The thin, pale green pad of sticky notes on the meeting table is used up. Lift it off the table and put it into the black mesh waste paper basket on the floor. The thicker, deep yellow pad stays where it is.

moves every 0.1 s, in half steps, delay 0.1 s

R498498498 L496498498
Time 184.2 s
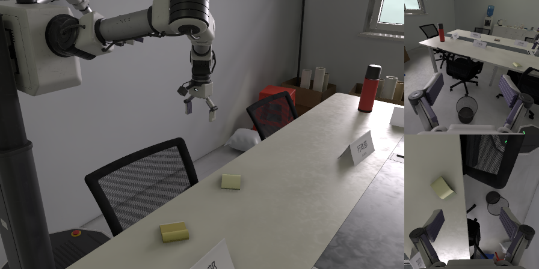C524 R500616547500600500422500563096e491519480 L421579712594516469469495405096e342513681

R504506502504510504500
R514516508512524510500
R526530513520538515500
R534536515525548519500
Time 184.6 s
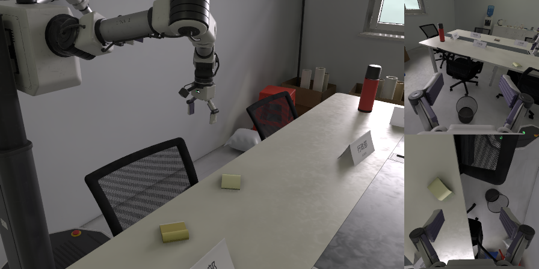C524 R502618548496600505429493570096e492520480 L420579712594516469469495405096e342513681

R536540515527554523500
R534538515527556527500
R532536511527558529500
R532532505525558527500
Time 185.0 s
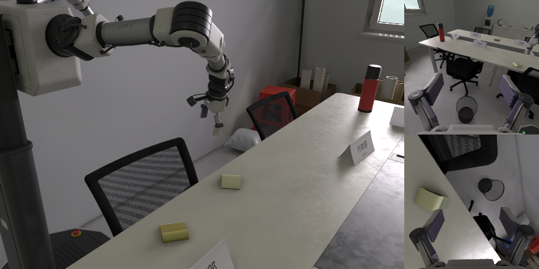C524 R510626551484595527462469587096e493526479 L421579712594516469469495405096e342513681

R532532497523558529500
R530532491521558529500
R528532485519558529500 L498498500
R523532479515558532500
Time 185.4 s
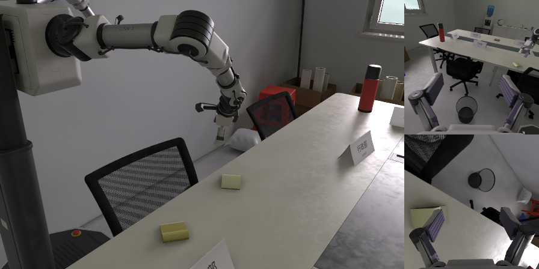C524 R517634551480586548507452588096e493532478 L421579712594516469469495405096e342513681

R519532473513558534500
R517532467513558536500
R515530464513558536500
R517530461511556538500
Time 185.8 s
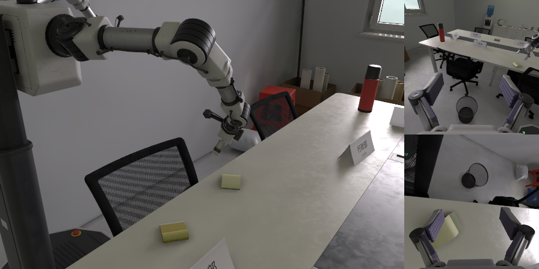C524 R521641545483576563551452571096e494537478 L421579712594516469469495405096e342513681

R517530457509556538500
R517528453509556538500
R516528449507556538500
R518530445507554540500
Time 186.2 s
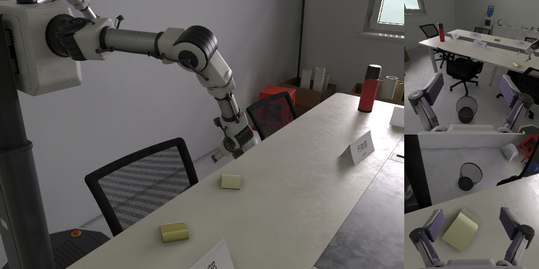C524 R525648536491567574585467541096e495542481 L421579712594516469469495405096e342513681

R516532443505554538500
R514534444505554538500
R513530452505548532500
R511524462505538524500
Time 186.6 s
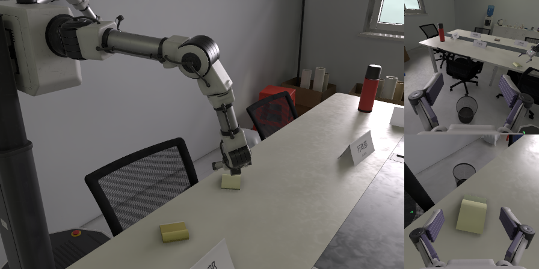C524 R529655525501562578599491506096e497547485 L421579712594516469469495405096e342513681

R505514478502526514500
R500504490
hold
hold
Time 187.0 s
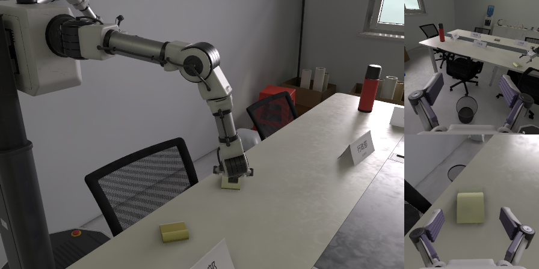C524 R530658521507561579600500490096e498552488 L421579712594516469469495405096e342513681

hold
hold
hold
R494496500
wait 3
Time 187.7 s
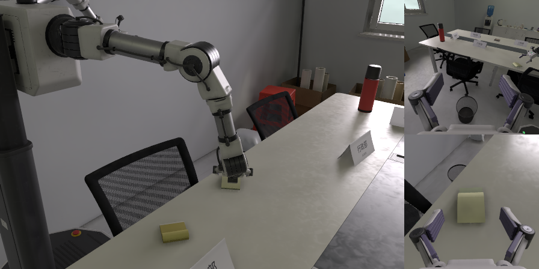C524 R530658521508561579600500490096e497551487 L421579712594516469469495405096e342513681

R498508512
R499520524500500500497
R497532534500502500500
R497538538500502500495
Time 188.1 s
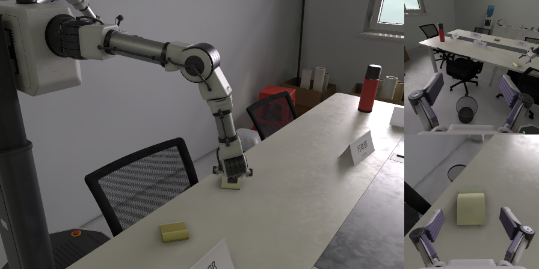C524 R530660523507561579600500491096e499553492 L421579712594516469469495405096e342513681

R497538534
R499534528 L496498498
R499524520
R498518514500502498497
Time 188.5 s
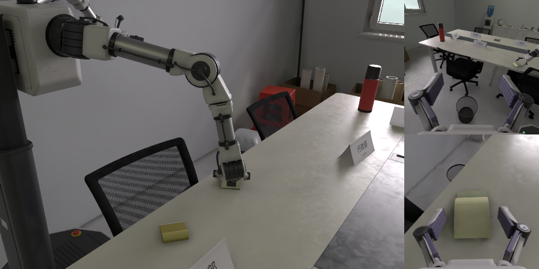C524 R530667530507561579600501490091e500561504 L421579712594516469469495405096e342513681

R498510508
R498506504
R500500502500500500500
R498500500
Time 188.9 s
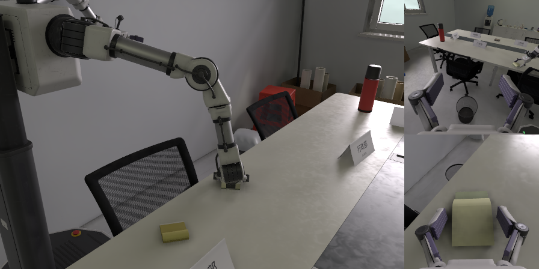C524 R530670532508561579599500489088e500565507 L421579712594516469469495405096e342513681

hold
R496498500500500500460
R498496500500500500460
R498496500500500500460
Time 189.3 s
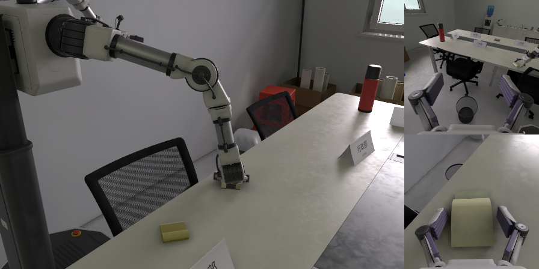C524 R530671532508561579599500490087e500565508 L421579712594516469469495405096e342513681

R498496500500500500460
R496498500500500500490
R498498500500500500490
R498498500500500500490
hold
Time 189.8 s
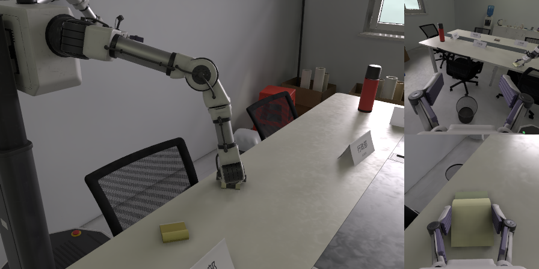C524 R530671532508561579599500490067e500565508 L421579712594516469469495405096e342513681

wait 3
R500478512500498500500
R503456528502496502500
R504432550506492504500
R502418568508490506500
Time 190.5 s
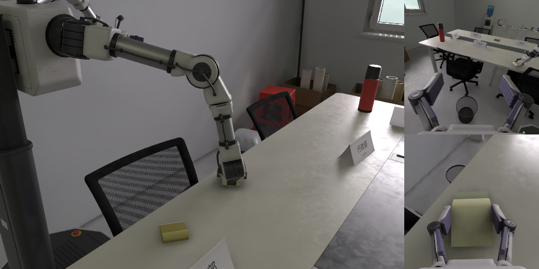C524 R531667535507561579600501490067e501561506 L421579712594516469469495405096e342513681

R501412584508490506500
R499414596506490508500
R497424606504492508500
R497434614500494510500
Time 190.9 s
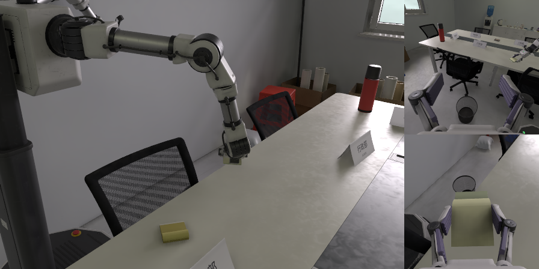C524 R531652551500557582600505497067e502547504 L421579712594516469469495405096e342513681

R500448620498498510500
R498460624494500510500
R496474626494502510500
R492482628492504510500
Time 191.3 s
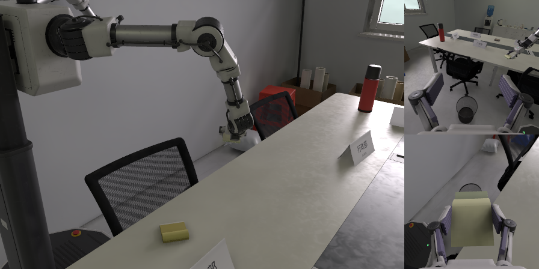C524 R532641574494559581599512499067e503538517 L421579712594516469469495405096e342513681

R488488628492504508500
R484492627492504506500
R480494625492502506500
R478494625490502506500
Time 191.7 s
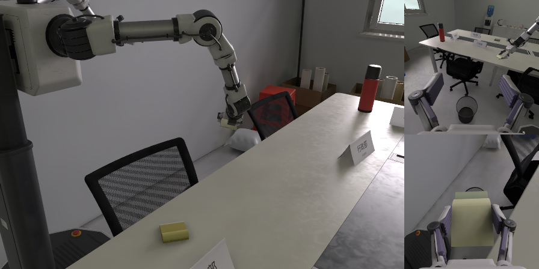C524 R531639600491563578598519496067e501536540 L421579712594516469469495405096e342513681

R474494627490500504500
R472494627488500504500
R470492627484500502500
R470490625482500503500
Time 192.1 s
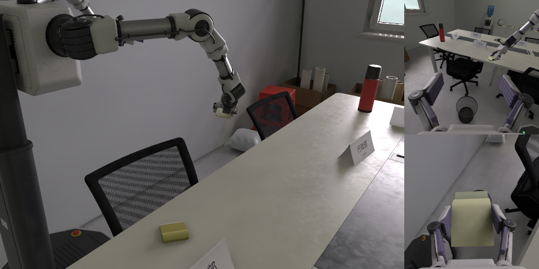C524 R526638626488568572597523495067e493537561 L421579712594516469469495405096e342513681

R468494623478502499500
R468496621474504495500
R464498621472508489500
R460500619472512485500
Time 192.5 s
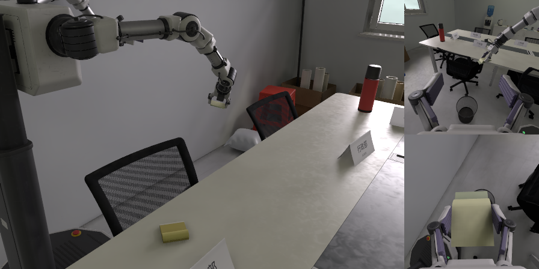C524 R521638651488579561597522491067e482542579 L421579712594516469469495405096e342513681

R453502611473516477500
R451500600475518473500
R454496577481516471500
R462494551485514472500e433602524
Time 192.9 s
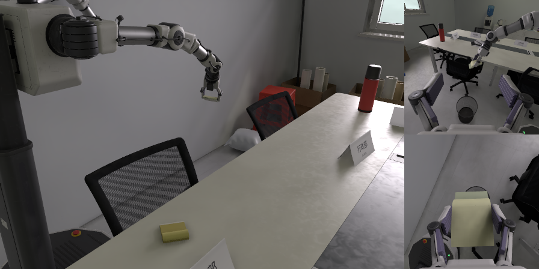C524 R513638674503589545598507479067e467554593 L420579712594516469469495405096e341513681

R477494523493510482500e456576509
Re478548501
hold
hold
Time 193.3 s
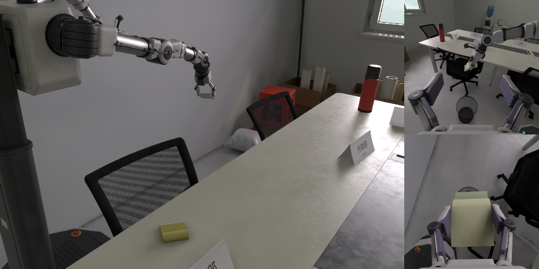C524 R508638682517591537596493472067e458567597 L420579712594516469469495405096e342513681

hold
hold
hold
R496498488 L500502496
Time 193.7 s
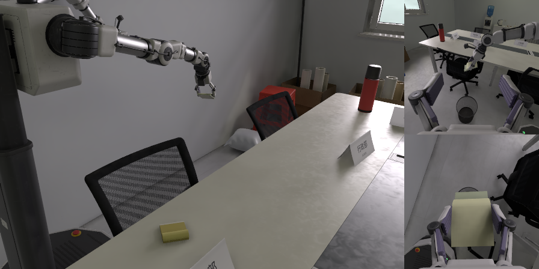C524 R508638682517591538596493472067e458568596 L420579712594516469469495405096e341513681

R496504488e500510500 L500508496e506520502
R496514490e500520500 L500514496e506528502
R494522490e500528500 L500522496e504536500
R494528490e500534500 L500530498e506542502
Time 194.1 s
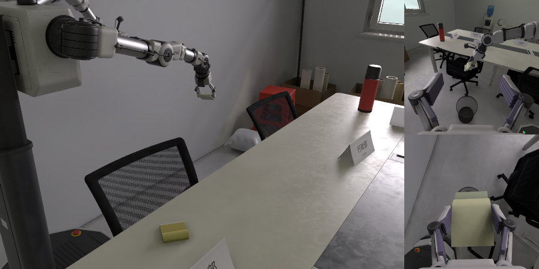C524 R508640682517591538596493472067e458570596 L420581712594516469469495405096e342515681

R496534490e500540500 L500536498e506548502
R496542490e500546500 L500544496e506556502
R496548490e500552500 L500550496e506560502
R496552490e498556498 L500556496e508566504
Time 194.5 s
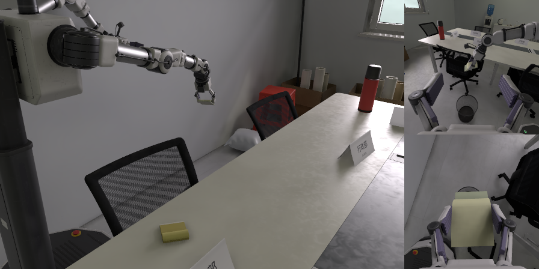C524 R508648682517591538596493472067e458577596 L420589712594516469469495405096e342522681

R496552490e498556498 L500554496e506564504
R496548490e500552500 L500550496e506560502
R496546490e500550500 L500546496e506558502
R496546490e500552500 L498548496e506560502
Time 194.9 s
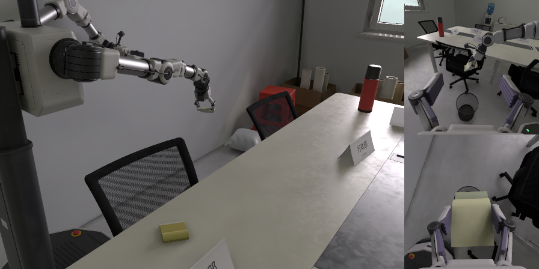C524 R508659682518591538596493472067e458588596 L420600712594516469469495405096e342533682

R496546492e498554498 L498548496e506560502
R496544492e498552500 L500546498e506558502
R496544492e500550500 L500546498e506558502
R496544492e500550500 L500546496e506558502
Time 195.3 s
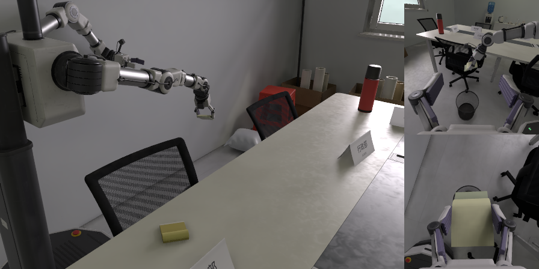C524 R508669682518591538596493472067e458598596 L420610712594516469469495405096e342543682

R496546492e500552500 L500548496e506558502
R496546492e500552500 L500548496e506558502
R496548492e500552500 L500548498e506560502
R498546492e500552500 L500548498e506558502
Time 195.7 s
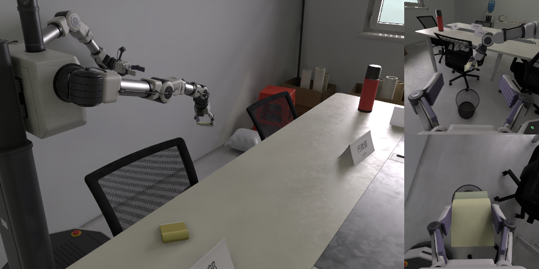C524 R508679682518591538596493472067e458608596 L420620712594516469469495405096e342553682

R498544492e500550500 L500546496e504556502
R498542492e500550500 L500546496e504556502
R496544492e500552500 L500546496e504556502
R496546492e498552500 L500546498e504558502
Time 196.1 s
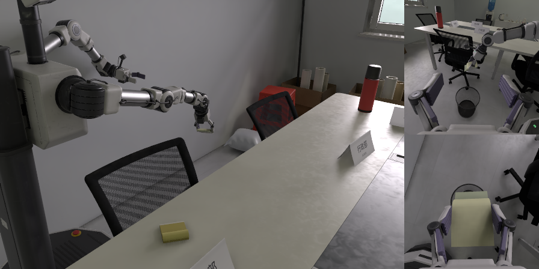C524 R508688682518591538596493472067e458618596 L420630712594516469469495405096e342563682

R496546492e500552500 L500546498e504558502
R496546492e500552500 L500548498e506558502
R496546492e500552500 L498548496e504558502
R498548492e500552498 L498550496e504558502
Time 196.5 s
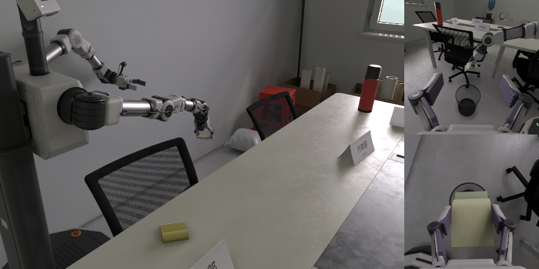C524 R508698682518591538596493472067e458628596 L420640712594516469469495405096e342573682

R498546492e500552500 L500548498e506558502
R498546492e500552500 L500548498e506560502
R496544494e498550500 L500544498e504556502
R496544494e498550500 L500544496e504556502
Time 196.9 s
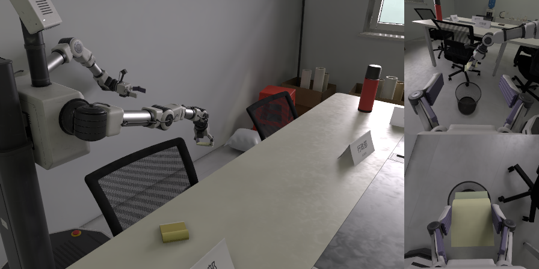C524 R508707682518591538596493472067e458638596 L420649712594516469469495405096e342584682

R496546492e498552500 L500546496e504558502
R498546492e500552498 L500548496e506558502
R498544492e500552500 L500546498e504556502
R498538494e500548500 L500540498e504552500
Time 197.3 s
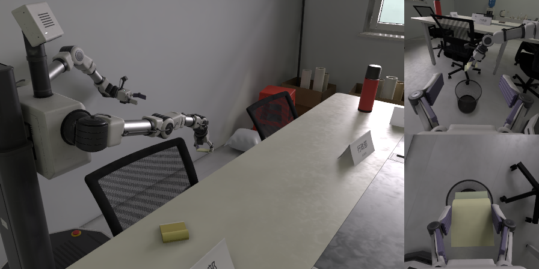C524 R508718682518591538596493472067e458648596 L420660712594516469469495405096e342593681

R496530494e500542500 L500532498e502546500
R496522494e500532500 L500524498e502536500
R496514492e500522500 L500516498e504528502
R496506492e500512500 L498510496
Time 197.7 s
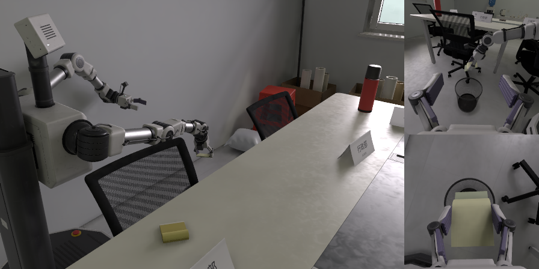C524 R508726682517591538596493472067e458656596 L420667712594516469469495405096e342601681

L498504496
hold
hold
R496498492 L500500498
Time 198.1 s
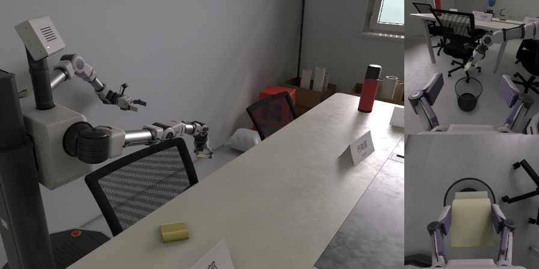C524 R508727682517591538596493472067e458657596 L420668712594516469469495405096e342602681

R496504492 L500504498
R498510492e500516500 L500510498e506522502
R498518492e500524500 L500518498e504530500
R498524492e500532500 L500526498e504536500
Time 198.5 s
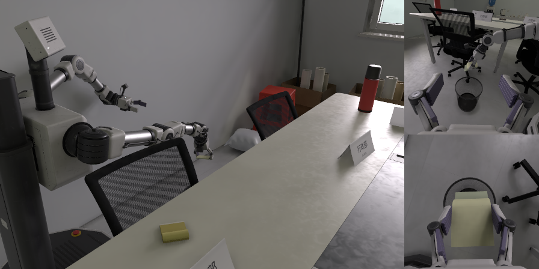C524 R508728682517591538596493472067e458658596 L420669712594516469469495405096e342603681

R496528494e500536500 L500530498e504540502
R496536492e500542500 L500538496e504548502
R496544494e500546500 L500546496e506554502
R498550494e500550500 L500550498e506558502
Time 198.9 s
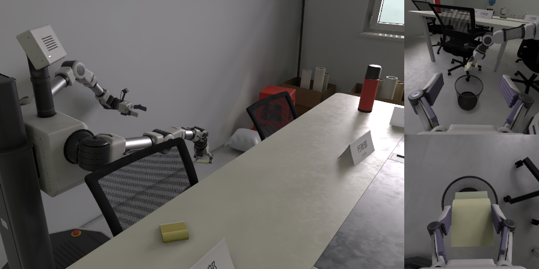C524 R508736682517591538596493472067e458665596 L420677712594516469469495405096e342610681

R498554494e498556498 L500556498e506564504
R498550494e498554498 L500552498e506560502
R498548494e498552500 L500550498e506558502
R498546494e500552500 L500546498e504556502
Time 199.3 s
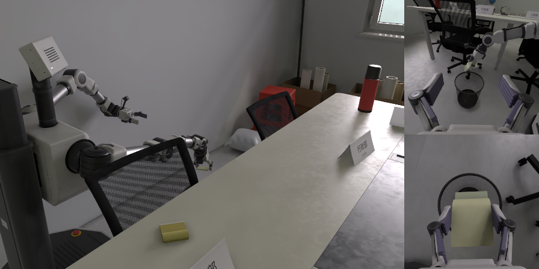C524 R508746682518591538596493472067e458675596 L420687712594516469469495405096e342621682

R496548494e498552500 L500548498e504558502
R496546494e498552500 L500548496e504556502
R498546494e498552500 L500546498e504556502
R498546494e500552498 L500548498e504556502
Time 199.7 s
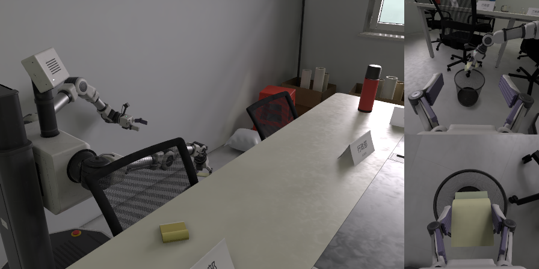C524 R508757682518591538596493472067e458685596 L420699712594516469469495405096e342631682

R498548494e500554498 L500550498e504558502
R498548496e498552500 L500550498e504558502
R498544496e500550500 L500544498e504554502
R498544496e500550500 L500544498e504554502
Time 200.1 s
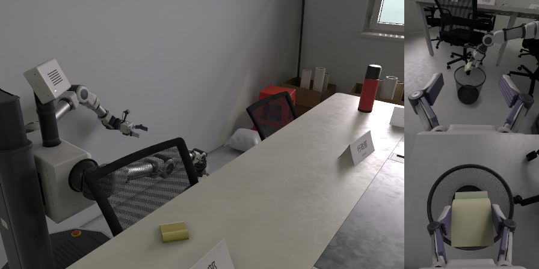C524 R508767681518591538596493472067e458695596 L420709712594516469469495405096e342641682

R498546494e498552500 L500546498e504556502
R498548494e498554500 L500550498e504558502
R498550496e498554500 L500550498e504558502
R498544496e498550500 L500546498e504554502
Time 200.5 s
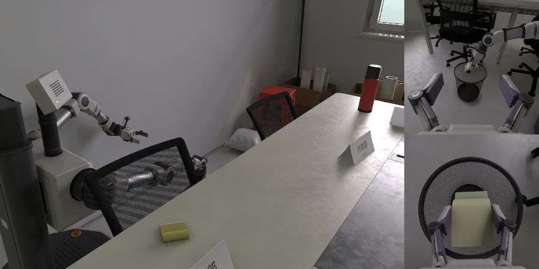C524 R508777681518591538596493472067e458705596 L420719712594516469469495405096e342651682

R498544496e498550500 L500546498e504554502
R498544496e500552500 L498546498e504556502
R498548496e498552500 L498548498e504556502
R498548496e498552500 L500548498e504556502
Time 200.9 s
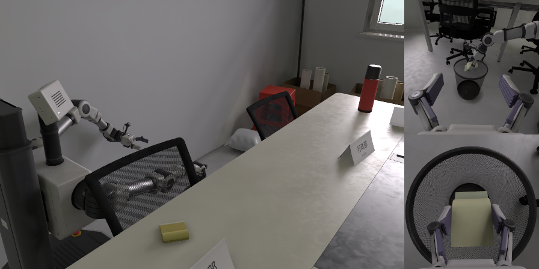C524 R508787681518591538596493472067e458715596 L420728712594516469469495405096e342661682

R498546496e500552500 L500546498e504556502
R498548496e498552500 L500548498e504556502
R498548496e498552500 L500548498e504556502
R498548496e498552500 L500548498e504556502
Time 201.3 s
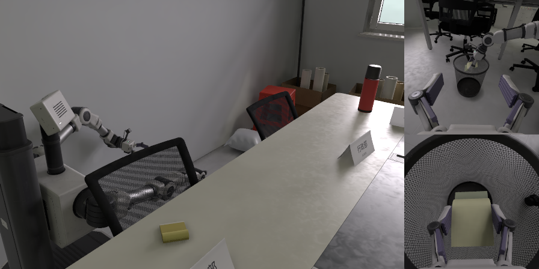C524 R508797681518591538596493472067e458725596 L420739712594516469469495405096e342671682

R498546496e498552500 L500548498e504556502
R498546496e498552500 L500548498e504556502
R498544496e500552500 L500546500e504554502
R498544496e500550500 L500544498e502554502
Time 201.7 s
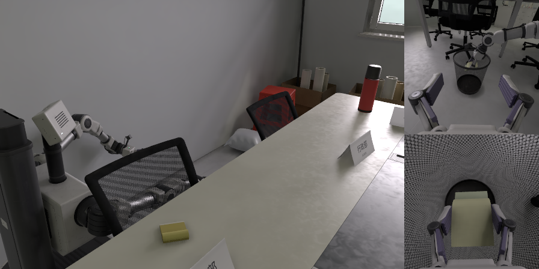C524 R508807681518591538596493472067e458735596 L420749712594516469469495405096e342681682

R498546496e500552500 L500546498e504556502
R500546496e500552500 L500546498e504556502
R500546496e500552500 L500546500e502556502
R498542498e500548500 L500542500e502552500
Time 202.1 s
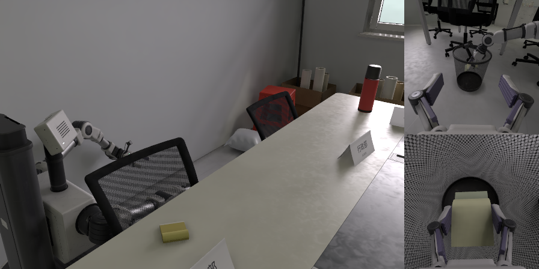C524 R508817681518591538596493472067e458745596 L420758712594516469469495405096e342691682

R498534498e500546500 L500536498e500546500
R498528496e500538500 L500530498e500540500
R498520496e500528500 L500522498e502530500
R498512496e500518500 L498514498e502522502
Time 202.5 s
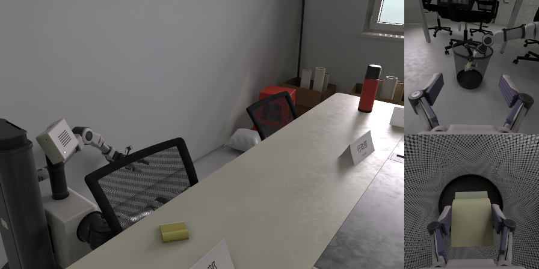C524 R508823681517591538596493472067e458754596 L420765712594516469469495405096e342699681

R498506496 L498508498
hold
hold
hold
R498500496500500500529
